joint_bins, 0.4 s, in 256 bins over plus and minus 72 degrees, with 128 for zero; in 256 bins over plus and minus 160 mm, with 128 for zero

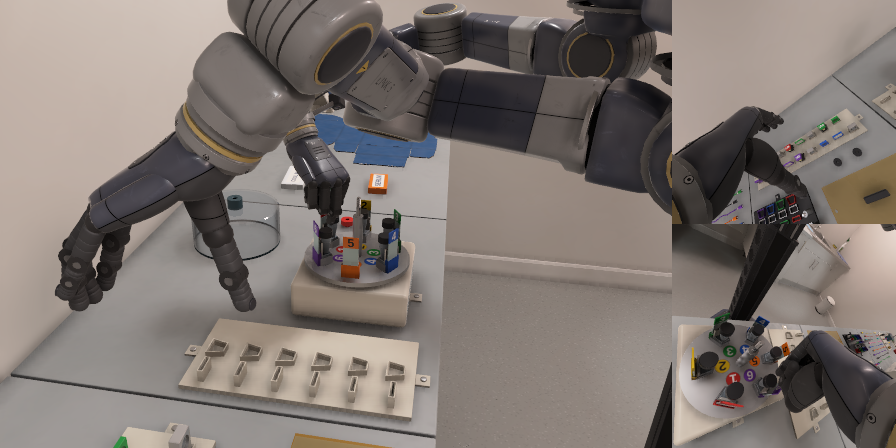R joints 36 87 -103 61 127 -94 -117, 476 -197 167, 0 0 -100, -76 65 0, 0, tips 21 44 81, 17 48 125, 7 44 74, -10 40 67, -23 38 60. L joints -22 91 67 101 -58 -102 -69, 497 343 358, 0 0 -100, -100 0 0, 96, tips 15 12 123, 21 -106 124, 4 -106 125, -13 -107 122, -28 -104 102. Torso joints 697. Base. Camera 302 710 612, 16 -88 -44, -98 -18 1

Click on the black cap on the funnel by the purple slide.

131 124 129 127 127 135 135 0 128 128 128 128 128 128 128 128 128 128 128 128 128 128 128 128 128 128 128 128 128 128 255 128 128 128 128 128 128 128 128 128 128 128 128 128 128 128 128 128 128 128
